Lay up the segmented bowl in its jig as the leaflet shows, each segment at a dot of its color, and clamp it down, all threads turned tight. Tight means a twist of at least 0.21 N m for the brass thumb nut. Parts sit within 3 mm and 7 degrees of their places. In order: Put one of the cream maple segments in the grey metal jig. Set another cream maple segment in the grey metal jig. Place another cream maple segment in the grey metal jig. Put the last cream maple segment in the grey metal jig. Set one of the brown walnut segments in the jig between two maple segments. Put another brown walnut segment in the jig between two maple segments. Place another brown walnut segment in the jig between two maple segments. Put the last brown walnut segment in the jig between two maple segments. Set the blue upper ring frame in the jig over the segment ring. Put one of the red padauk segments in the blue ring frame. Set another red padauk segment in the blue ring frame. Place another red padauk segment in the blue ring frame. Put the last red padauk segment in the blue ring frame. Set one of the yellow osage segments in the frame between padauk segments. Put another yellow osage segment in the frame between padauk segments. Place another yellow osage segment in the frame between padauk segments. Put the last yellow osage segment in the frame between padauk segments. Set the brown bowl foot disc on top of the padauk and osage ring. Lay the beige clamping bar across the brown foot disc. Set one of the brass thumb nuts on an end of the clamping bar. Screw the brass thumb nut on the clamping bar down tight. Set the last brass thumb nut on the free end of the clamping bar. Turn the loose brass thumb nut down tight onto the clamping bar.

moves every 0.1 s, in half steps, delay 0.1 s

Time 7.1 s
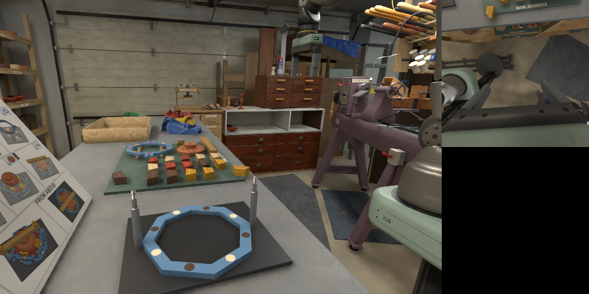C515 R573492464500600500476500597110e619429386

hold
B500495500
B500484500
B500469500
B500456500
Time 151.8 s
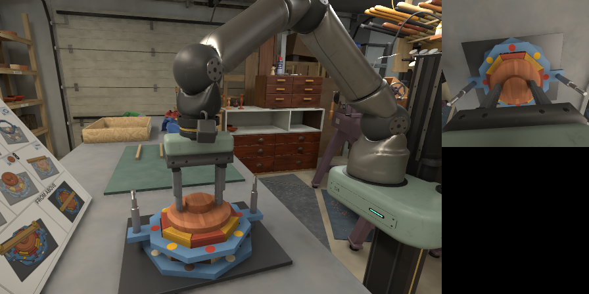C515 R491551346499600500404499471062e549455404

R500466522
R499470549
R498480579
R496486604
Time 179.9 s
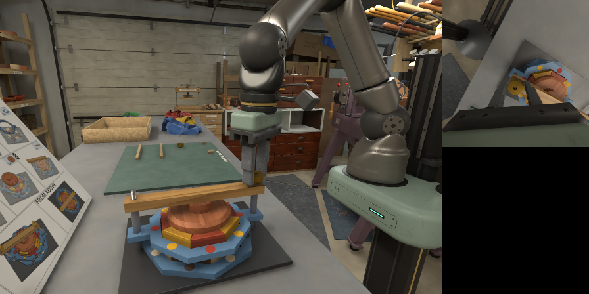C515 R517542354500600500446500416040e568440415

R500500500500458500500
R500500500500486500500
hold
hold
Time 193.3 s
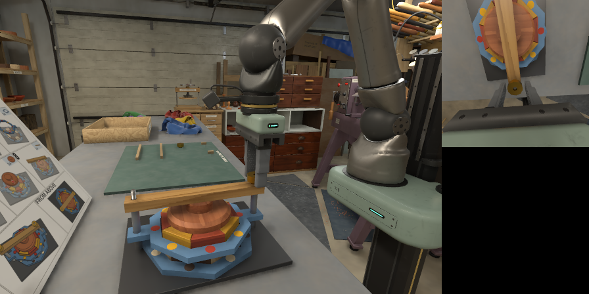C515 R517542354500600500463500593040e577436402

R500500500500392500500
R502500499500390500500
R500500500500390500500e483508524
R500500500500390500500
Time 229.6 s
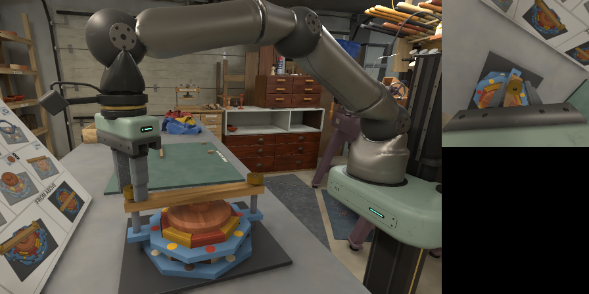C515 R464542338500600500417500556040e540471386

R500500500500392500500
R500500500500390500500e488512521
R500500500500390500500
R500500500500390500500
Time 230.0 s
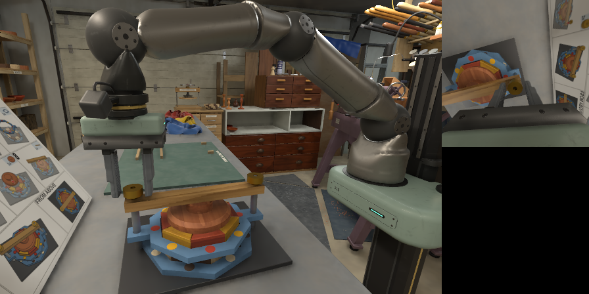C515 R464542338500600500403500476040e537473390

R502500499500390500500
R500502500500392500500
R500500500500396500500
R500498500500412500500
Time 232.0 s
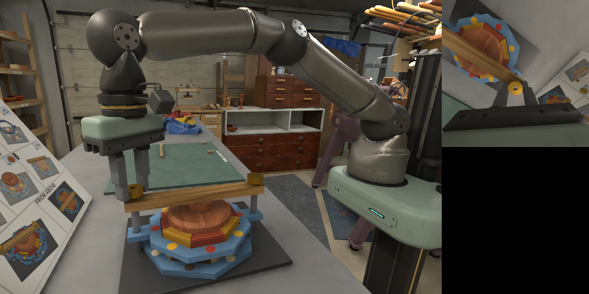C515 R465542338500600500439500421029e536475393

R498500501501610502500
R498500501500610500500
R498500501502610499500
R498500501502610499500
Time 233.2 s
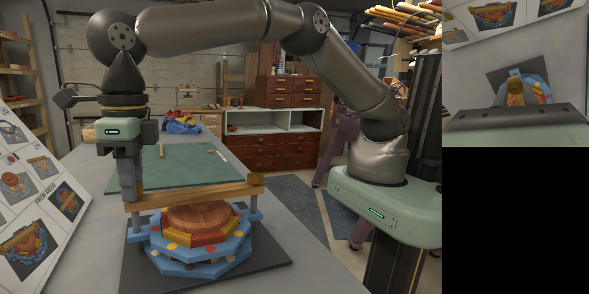C515 R465542338500600500504500600029e542470382

R498502501502608499500
R498502501502610499500e506502488
R498502501500610500500
R498502501500610500500
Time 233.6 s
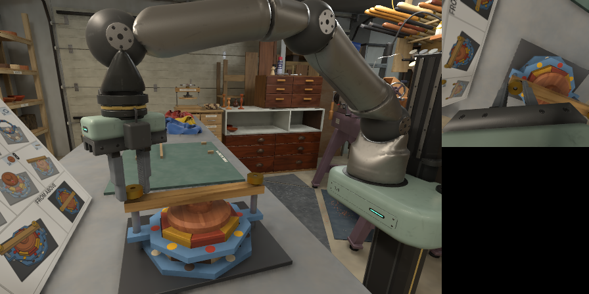C515 R465542338500600500577500563029e544470379

R498502501502610499500
R498502501502610499500
R498502501502608499500
R498502501502606499500
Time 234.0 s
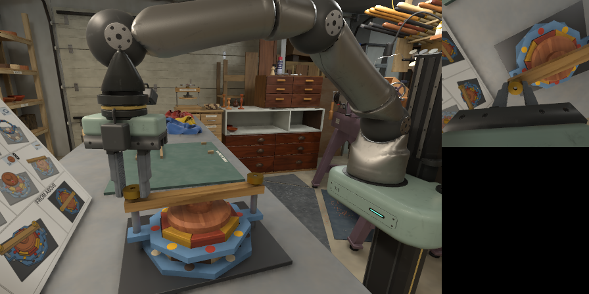C515 R465542338500600499599500485029e545470375

R498500501502588499500
R498500501502566499500
R498500501500536500500
R498500501500512500500
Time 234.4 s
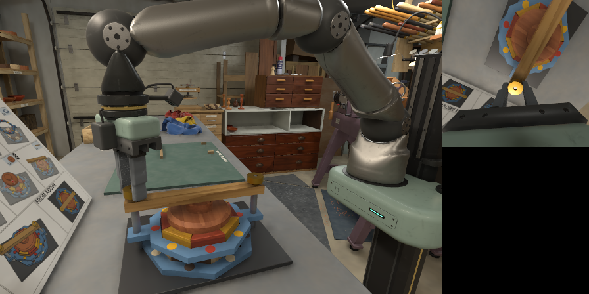C515 R465542338500600499573499432029e547470372

hold
hold
R498500501500498500511
hold
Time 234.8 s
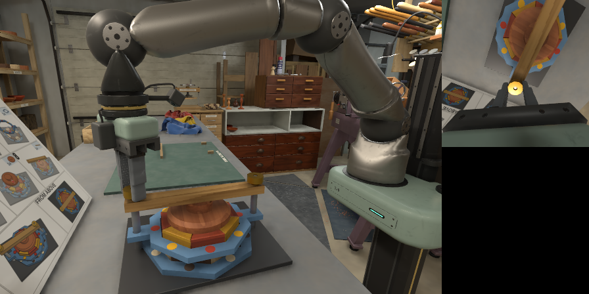C515 R465542338500600499571499430029e547470372

hold
hold
R502502499500486500500
R500502500500462500500
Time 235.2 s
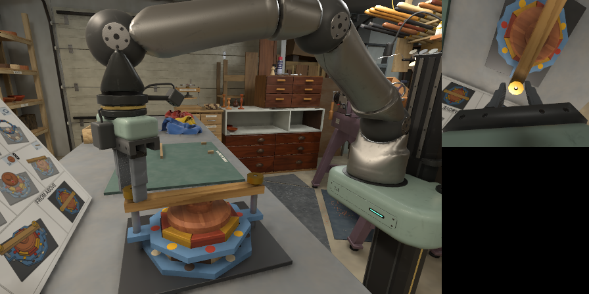C515 R464542338500600500573499432040e547470372

R500500500500434500500
R500500500500408500500
R500500500500394500500
R500500500500392500500
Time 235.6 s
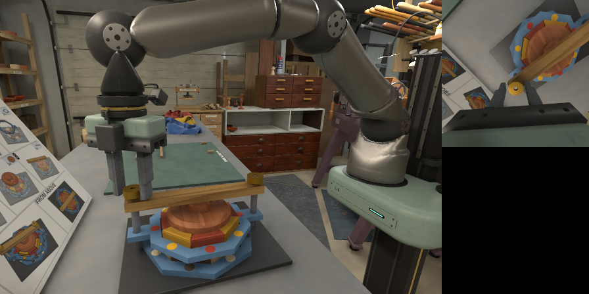C515 R464542338500600500596500472040e546470374

R500500500500392500500
R500498500500390500500
R500500500500390500500
R500500500500390500500
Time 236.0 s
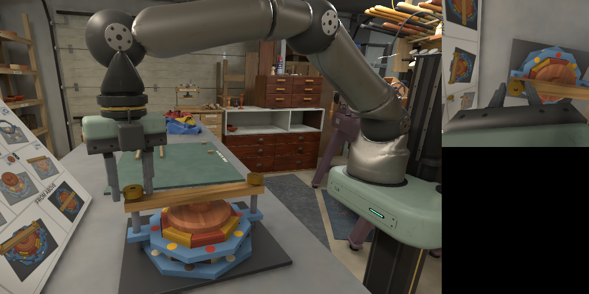C515 R464542338500600500579500561040e544470377

R500500500499392498500
R502500499499392498500e487504524
R500500500500392500500
R500500500500390500500
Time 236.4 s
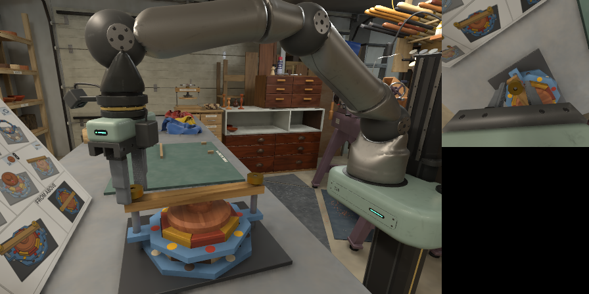C515 R464542338500600500508500600040e542470382

R500500500500390500500
R500500500500392500500
R500500500500390500500
R500502500500390500500
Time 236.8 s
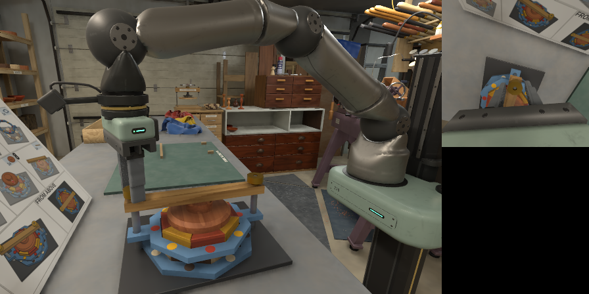C515 R464542338500600500431499573040e540471385

R500500500500392500500
R500500500500392500500
R500500500500390500500
R500500500500390500500
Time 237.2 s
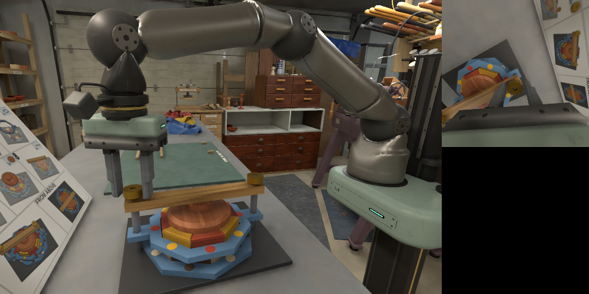C515 R464542338499600500400499497040e538472389

R500500500500390500500
R500500500500392500500
R500500500500392500500e486514518
R500500500500390500500
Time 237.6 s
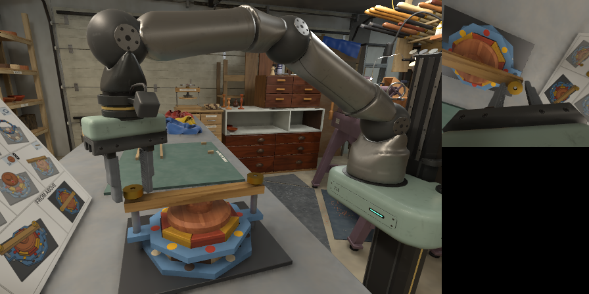C515 R464542338500600500435500424040e537474392

R500502500500402500500
R500500500500422500500
R500500500500450500500
R500500500500478500500
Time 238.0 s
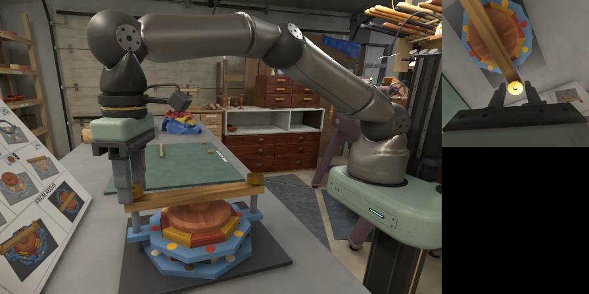C515 R464542338500600500497500400040e534476395

hold
hold
R500500500500500500478
hold
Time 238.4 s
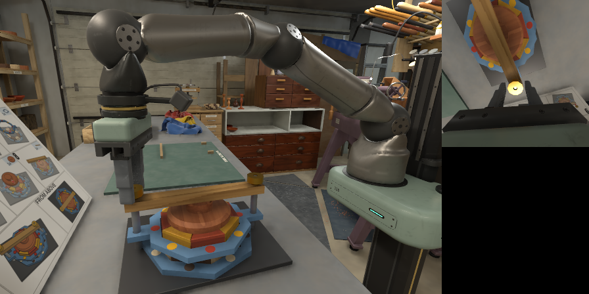C515 R464542338500600500502500400040e534476395

hold
hold
R500500500500506500500
R500500500500526500500
R500500500500552500500
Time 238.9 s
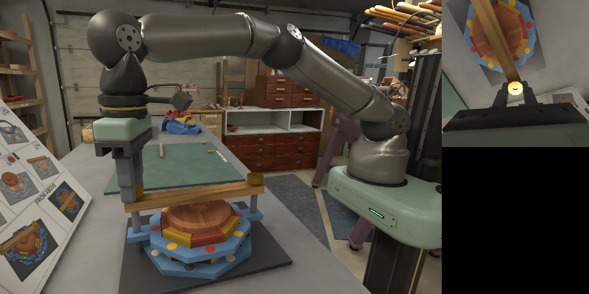C515 R464542338500600500501500400029e534476395

R500500500500580500500
R500500500500600500500
R500500500500608500500
R500500500500608500500
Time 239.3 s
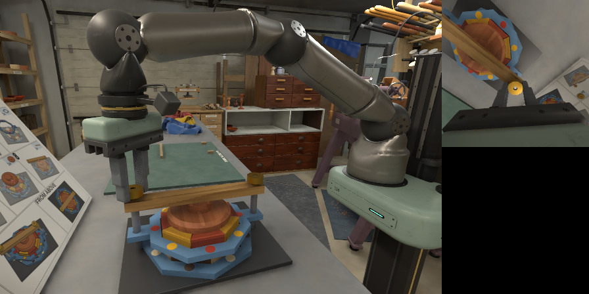C515 R464542338500600500447500416029e536475393

R500500500500608500500
R500500500500610500500
R500500500500610500500e506494488
R498500501500610500500
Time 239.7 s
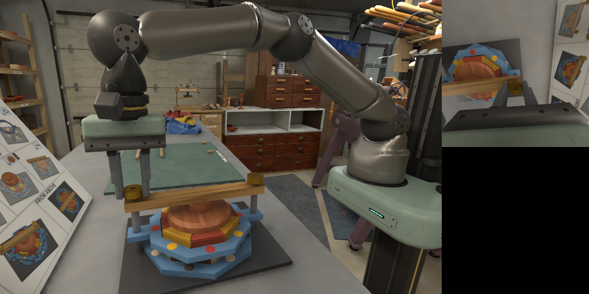C515 R465542338500600500401500483029e538472389

R498500501500610500500
R498500501500608500500
R498500501500608500500
R498500501500610500500
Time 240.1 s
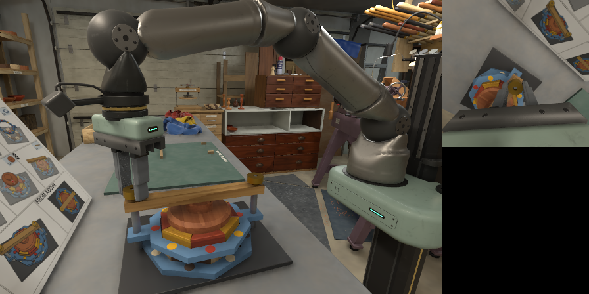C515 R465542338500600500421500562029e540471386

R498500501500610500500
R498500501502610499500
R498500501502610499500
R498500501500610500500
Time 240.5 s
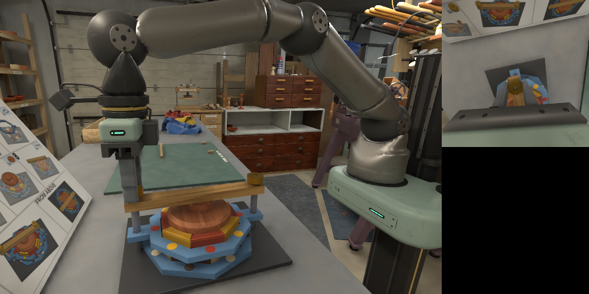C515 R465542338500600500494500600029e542470382

R498500501500610500500
R498500501500608500500e506500488
R498500501500610500500
R498500501502610499500
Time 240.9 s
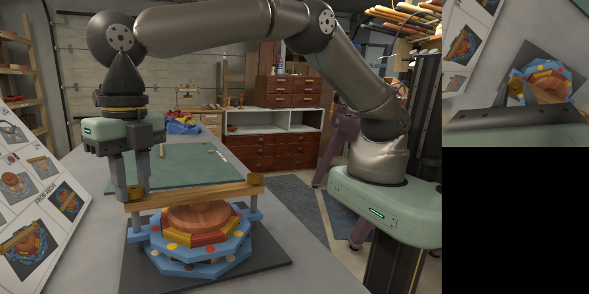C515 R465543337500600500562500578029e544470379

R498500501502610499500
R498500501502610499500
R499500503502610499500
R499500503502606499500
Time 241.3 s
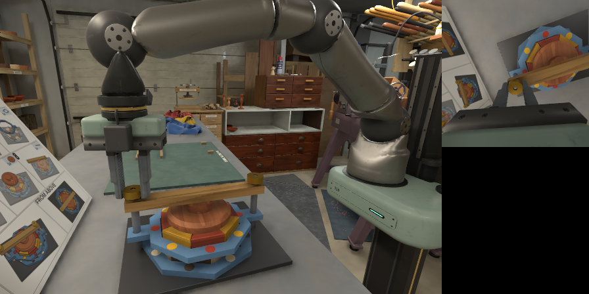C515 R465543337500600499600500495029e546470375

R499500503502588499500
R499500503502566499500
R499500503502536499500
hold
